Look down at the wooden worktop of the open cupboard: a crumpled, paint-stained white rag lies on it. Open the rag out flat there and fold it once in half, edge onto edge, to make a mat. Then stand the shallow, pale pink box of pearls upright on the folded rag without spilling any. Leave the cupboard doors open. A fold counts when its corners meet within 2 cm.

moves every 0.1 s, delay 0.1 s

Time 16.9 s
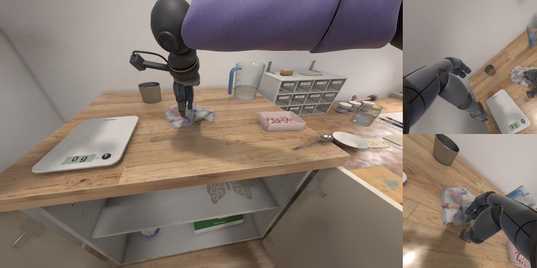C535 R489543342500600495515505599032t517516606i526564606m507564606e556492289 L443447324500600500513500401083t517511604i526408607m507408607e403450262 E491536

R488504499t500503500i500495500m500495500
R486509498
R488516498t500510498i500493498m500497499
R492519498t502524492i500484493m500492497
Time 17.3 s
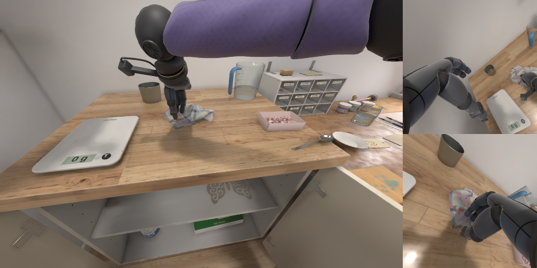C535 R483546342500600495516505599022t517521605i526559606m507559606e548493287 L443447324500600500513500401083t517511604i526408607m507408607e403450262 E491536

R497517498t500504499i500496499m500498500
R500512499t499493502i500504502m500504502
Rt499487504m500507503
hold
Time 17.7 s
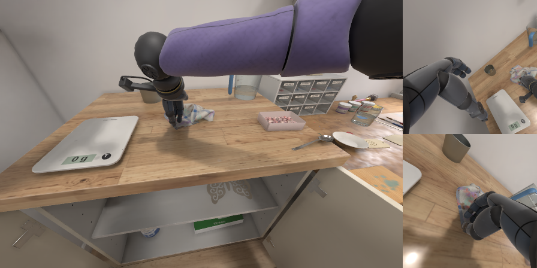C535 R481554342500600495516505599012t517527604i526555606m507555606e544496285 L443447324500600500513500401083t517511604i526408607m507408607e403450262 E491536

hold
R502499500
R503500500
R504501501
R504502501
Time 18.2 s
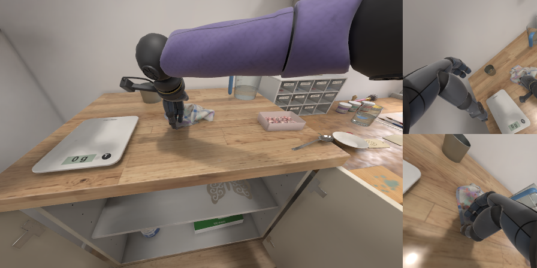C535 R481554342500600495516505599020t517523605i526558607m507558607e545497285 L443447324500600500513500401083t517511604i526408607m507408607e403450262 E491536

R503502500
R502501499
R500500495500498501500
R498501487500494501500
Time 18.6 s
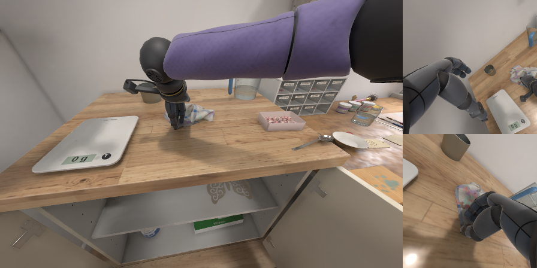C535 R482555343500600495516505599020t517523605i526558607m507558607e545497285 L443447324500600500513500401083t517511604i526408607m507408607e403450262 E491536

R496501478500489500500
R495501472500485500500
R493500468500483500500
R493501467500483500500
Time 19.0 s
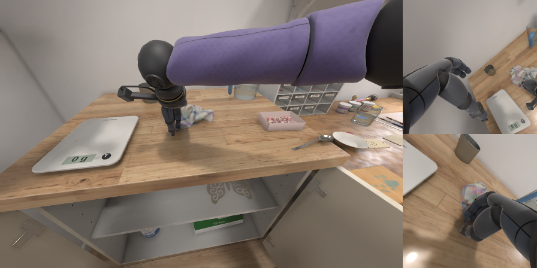C535 R480556335500600495501505600020t517523605i526558607m507558607e551499286 L443447324500600500513500401083t517511604i526408607m507408607e403450262 E491536

R495501468499483500500
R499501470499482500500
R504501473499482500500
R510502476499482500500
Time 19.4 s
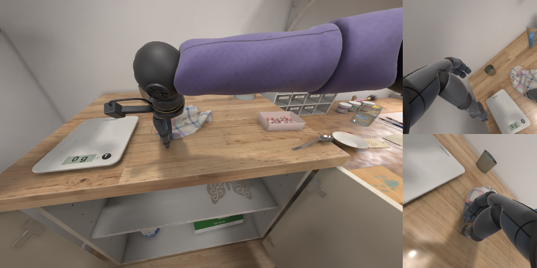C535 R478556322501600496474504597020t517523605i526558606m507558606e557501286 L443447324500600500513500401083t517511604i526408607m507408607e403450262 E491536

R514502478499482500500
R517502480499482500500
R520502482499482500500
R523502483499482500500
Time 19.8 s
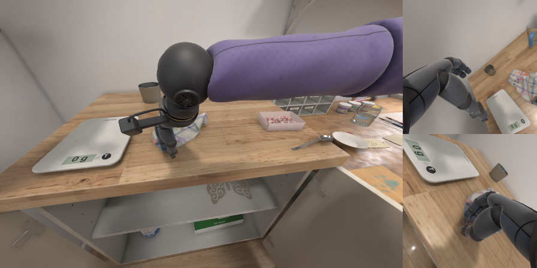C535 R482556313502600496449504586020t517523605i526558606m507558606e568501286 L443447324500600500513500401083t517511604i526408607m507408607e403450262 E491536

R526502486499482499500
R529502490500482499500
R531501494499483500500
R533501498499484500500
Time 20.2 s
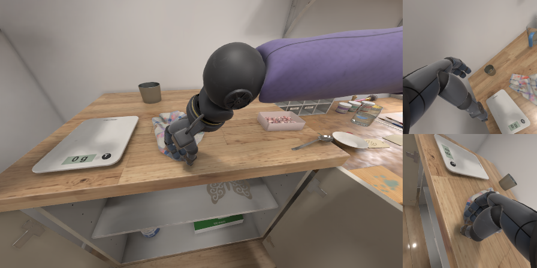C535 R492555307503600498428504569020t517523605i526558606m507558606e582499285 L443447324500600500513500401083t517511604i526408607m507408607e403451262 E491536

R534502501499485499500m500501500
R535502503499486499500
R535502503499487500500
R535501503500487500500
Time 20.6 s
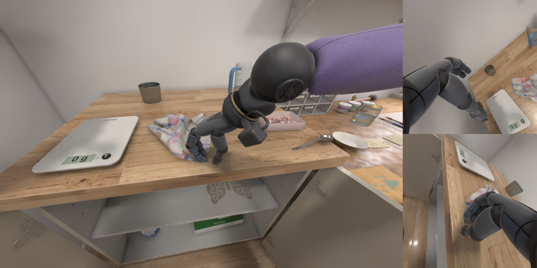C535 R506555306503600498414504551020t517522605i526558606m507558606e596494282 L443447324500600500513500401083t517511604i526408607m507408607e402450262 E491536

R532501502500488499500
R525501502499490499500
R516501502499494499500
R508501501m500500501
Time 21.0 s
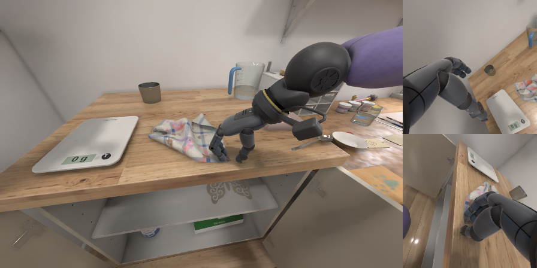C535 R518555307503600499406504534020t517522605i526558606m507558606e606490278 L443447324500600500513500401083t517511604i526408607m507408607e402450262 E491536

R503501500
hold
hold
L502506500500501500500t500497501i500502500m500501500
L505516502500502500500t500490503i500507502m500504501e495506499
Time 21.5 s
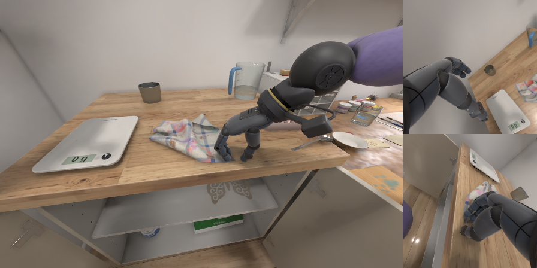C535 R520555307504600498405504532020t517522605i526558607m507558607e607490277 L443447324500600500513500401083t517511604i526408607m507408607e402450262 E491536

L508526505500504500500t500495502i500504501m500502501e494512500
R501502500 L510532506500505500500t500483503i500514501m500507501e496517502
L511537507500506500500t500499500i500502499m500502499
L511537507500506500500t500500499i500501499m500501499
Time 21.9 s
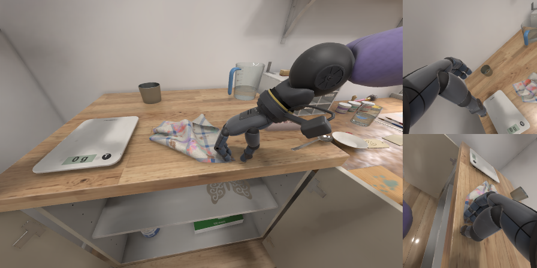C535 R520556307504600498405504532020t517522605i526558607m507558607e607490277 L447458327499600500508500400074t517503607i526413608m507413608e400456262 E491536

L511537507500506500500t500504498i500502499m500502499
L512536507500505500500t500498500i500504500m500502500
L512537506500505500500t500483501i500514500m500508500
Rm500501500 L512537506500506500500t500497500i500504500m500504500
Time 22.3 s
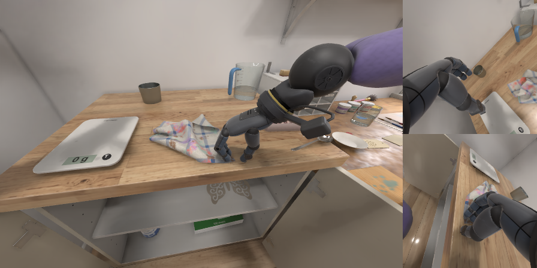C535 R520556307504600498405504532020t517522605i526558607m507558607e607490277 L451475330499600500500500400069t517501606i526417607m507417607e400466264 E491536

L511537507500506500500i500504500m500504500
L511537507500506500500t500504499i500504500m500504500
L511537507500506499500t500501499e502518501
L511536507501505499500t500493499i500505499m500505499
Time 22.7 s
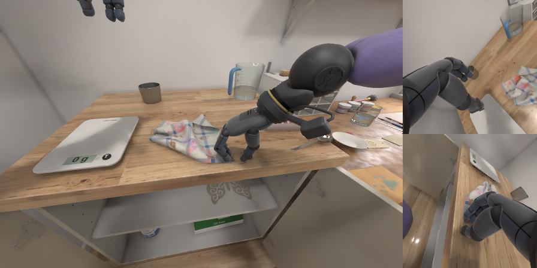C535 R520556307504600498405504532020t517522605i526558606m507558606e607490277 L457491334499600499490499400058t517497606i526423607m507423607e401475264 E491536

L510536507501505500500t500497500i500505500m500505500
L511537507500506500500t500496500i500505500m500505500
L512537507500506500500t500496500i500505500m500505500
L512537507500505500500t500491500i500505500m500505500
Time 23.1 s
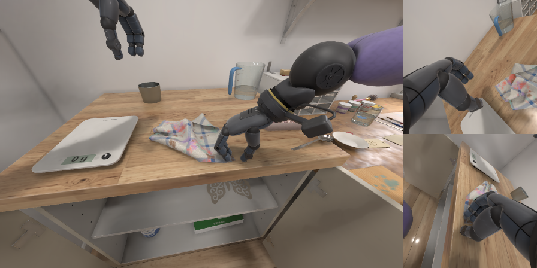C535 R520555307504600498405504532020t517522605i526558606m507558606e607490277 L461507337500600500482500402048t517493606i526429607m507429607e403483265 E491536

L511537506500505500500t500496500i500505500m500505500
L511536506500506500500t500496500i500505500m500505500
L510535507501506500500t500497500i500505500m500505500
L510532506501505500500t500496500i500505500m500505500
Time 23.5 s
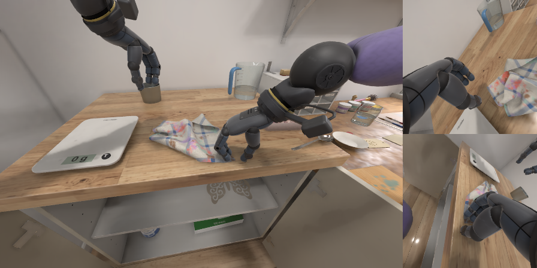C535 R520555307504600498405504532020t517522605i526558606m507558606e607490277 L466524340500600499474499403036t517486606i526435607m507435607e407491265 E491536

L507524504500504500500t500496500e510508502
L505516503500504500500t500495500i500504500m500504500
L503511502500503500500t500495500
L503511500500503500500t500496499i500503499
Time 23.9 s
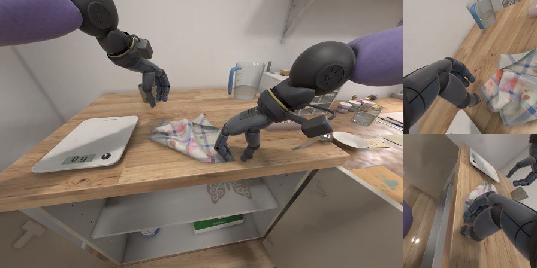C535 R520555307504600498405504532020t517522605i526558606m507558606e607490277 L470535343499600500467500406026t517482606i526440607m507440607e411495265 E491536

L503515501t501487497i500509497m500505499
L504521502t500498500i500500499m500500499
L503525501i500499500m500499500
L502525500
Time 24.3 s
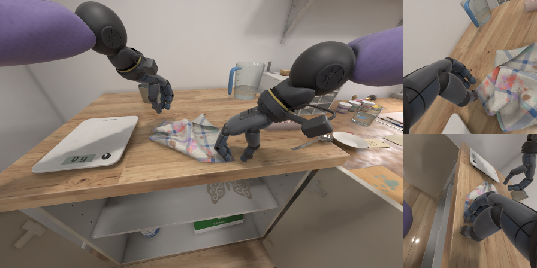C535 R520555307504600498405504532020t517522605i526558606m507558606e607490277 L471543344499600499465499407012t518473604i526445605m507445605e414499265 E491536

L501521499i500498501m500498501
L500517499
L500509499
hold
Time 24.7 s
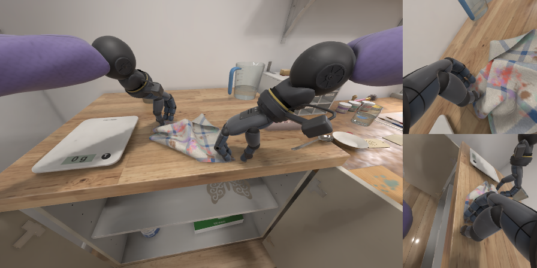C535 R520555307504600498405504532020t517522605i526558606m507558606e607490277 L472553345499600500465499406019t517477606i526442606m507442606e416503264 E491536

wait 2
Rm500501501
L499497498
hold
Ri500500501 L500497498
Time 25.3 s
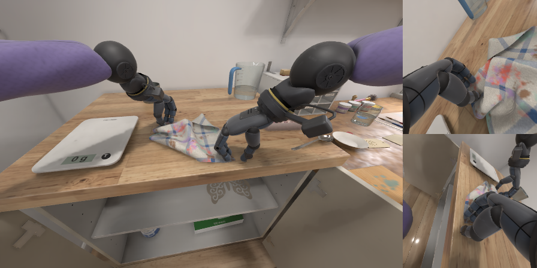C535 R520555307504600498405504532020t517522605i526558607m507558607e607490277 L472554344499600500465499406020t517477606i526442607m507442607e416504264 E491536

hold
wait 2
Rm500501500 L499499499
Ri500501500 L499500499
L500501499
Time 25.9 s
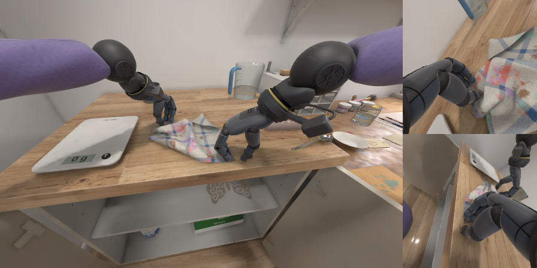C535 R520555307504600498405504532020t517522605i526558607m507558607e607489277 L472553344499600500465499406020t517477606i526442607m507442607e416504264 E491536

hold
L498500500500498500500
L493501502500493500500
L488501504501489500500
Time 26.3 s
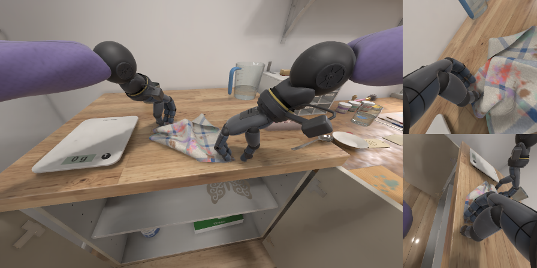C535 R520555307504600498405504532020t517522605i526558607m507558607e607490277 L472554345499600500466499406020t517477606i526442607m507442607e416504264 E491536

L486500504501487499500
L485501505500486499500
L485501505500486500500
L485501505500487500500
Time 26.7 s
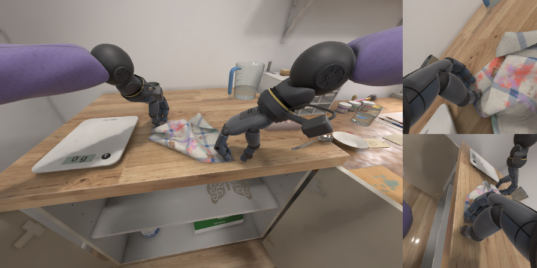C535 R520555307504600498405504532020t517522605i526558607m507558607e607490277 L466555347501600500484500401020t517477606i526442607m507442607e416505264 E491536

L487501504500488500500
L490501502500491500500t500501500
hold
hold
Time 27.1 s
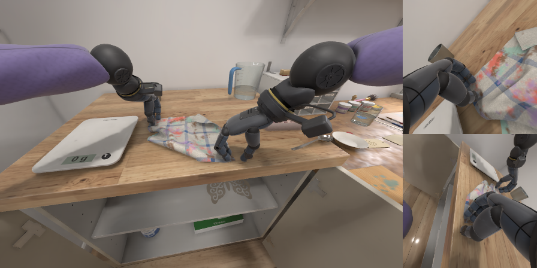C535 R520555307504600498405504532021t517522605i526559607m507559607e607490277 L461555350501600501501501400020t517477606i526442606m507442606e416505264 E491536

Lt499501500
hold
R501498500i500499500 L499499499
R500490500m500500501 L499494499
R497481503m500499500 L499488498
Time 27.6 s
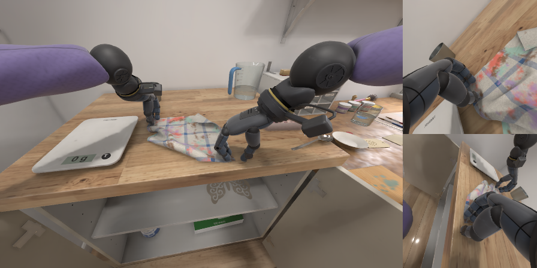C535 R520555307504600498405504532021t517522605i526559607m507559607e607489277 L461555350501600501502501400020t517478606i526442606m507442606e416505264 E491536

R493476508 L500483497500500500500
R491479510t500497501i500503500m500503500 L499481495t500499500
R492487510501501500500t500497500 L497478494
R493495507501502501500t500494500i500506500m500506500 L496479492t501500500
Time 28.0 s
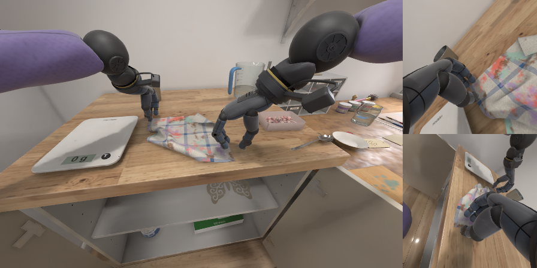C535 R518547310504600498406505533021t517522606i526558607m507558607e605486279 L460549349501600500502500400021t516478606i526442607m507442607e414503264 E491536

R494498506500502501500 L496482489501501500500t500501500
R493499508500502501500t500492500i500507500m500507500 L494486487501502500500t500502500i500498500m500498500
R490498512501503501500 L493488485502502500500
R487498516501503501500t500491500i500508500m500508500 L493490483502502500500t500502500i500498500m500498500
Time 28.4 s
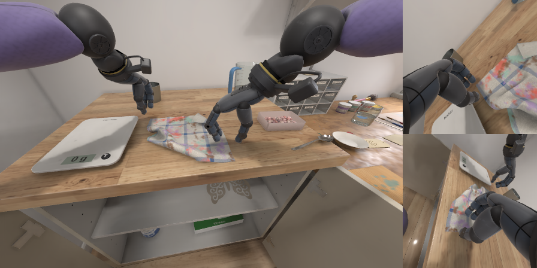C535 R515546314503600498406503535033t517516606i526565607m507565607e603486281 L458541345500600502500502400021t517478606i526442607m507442607e408501262 E491536

R486499517501502501500i500506500m500506500e482499509 L491490479502502500500e479497489
R486499517501502501500t500492500i500508500m500508500 L489489476503503500500t500502500i500498500m500498500
R486498517501503501500t500494500i500507500m500507500 L488487475503503500500
R486498517501503501500t500492500i500508500m500508500 L488488473503503500500t500503500i500497500m500497500
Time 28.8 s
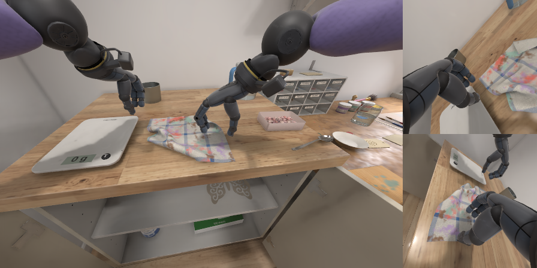C535 R510546322502600499408502539050t516507606i526573607m507573607e596486284 L454537337500600506497506400025t516480606i526439607m507439607e399501257 E491536

R486498518501503501500t500493500i500507500m500507500 L487487472503503500500i500498500m500498500
R486499517501503501500t500492500i500508500m500508500 L487487471503503500500t500503500i500497500m500497500
R487499515t500494500 L487486471503503500500
R490498513500502501500t500492499i500508500m500508500 L487487471503503500500t500503500i500498500m500498500
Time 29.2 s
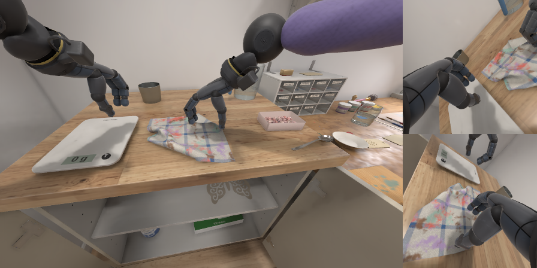C535 R504546330500600500410500543068t516498606i526582607m507582607e588487287 L448532325501599511493511401031t516483606i526437607m507437607e388500248 E491536

R493498509501503501500 L487487472503503500500
R495500507501503501500t501495499i500506500m500506500 L488487473503503500500t501502500i500498500m500498500
R495502507 L489488474502503500500
R493506508500501500500 L491490477502502500500t500502500i500498500m500498500
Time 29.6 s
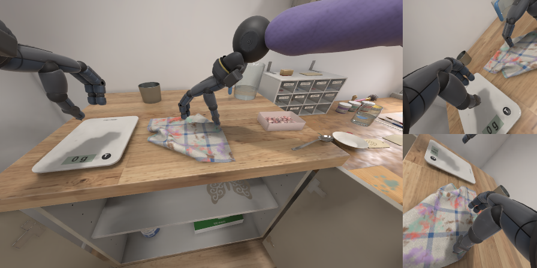C535 R500546335499600501411499546083t517491605i526590607m507590607e583488288 L442527313501599516488516402035t516485606i526434607m507434607e378498238 E491536

R493513509t500499500 L492492482502502500500
R494517508 L494493486t500502500e490491488
R497518504 L496494488501501499500i500499500m500499500
R500513501501500501500 L497495491501501500500
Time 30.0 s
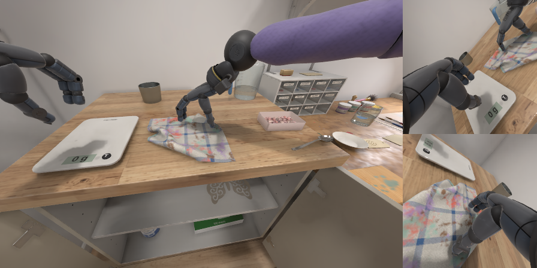C535 R498551339499600500412499547083t517489604i526591607m507591607e577492289 L439524306502598518485518403039t517487606i526433607m507433607e372495231 E491536

R501506498 L499497495
hold
hold
R500498499
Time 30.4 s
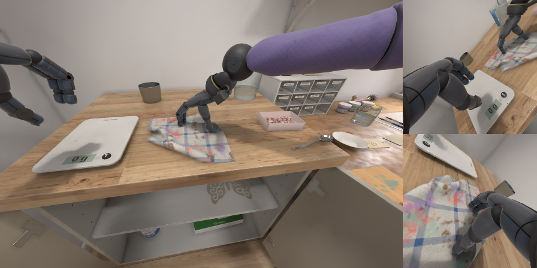C535 R497556340499600501412498547083t517489604i526592607m507592607e576494288 L438522304502598519484519403040t517488606i526432607m507432607e371493229 E491536

hold
hold
L501499499
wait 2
R501499499
R501500499
hold
R500500498 L501499499
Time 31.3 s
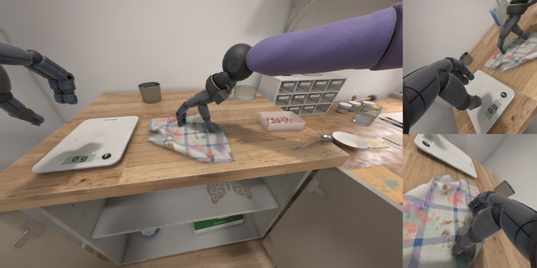C535 R497556340499600501412498547083t517489604i526592607m507592607e576494288 L438523304502598519484519403040t517488606i526432607m507432607e371493229 E491536

R502500496500499500500
R505501490500495500500
R508501483500491500500
R510501477500488500500
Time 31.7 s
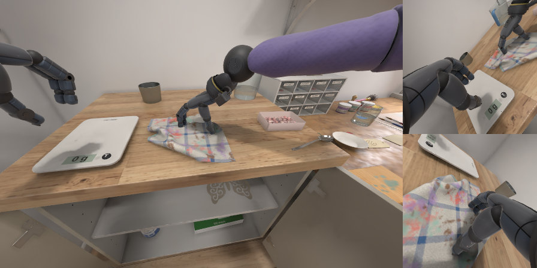C535 R498556338498600501410498544083t517489604i526592607m507592607e578494288 L438523304502598519484519403040t517488606i526432607m507432607e371493229 E491536

R512501473500486500500i500500499m500500499
R512501472499486500500
R512501472499486500500
R511501472500486500500
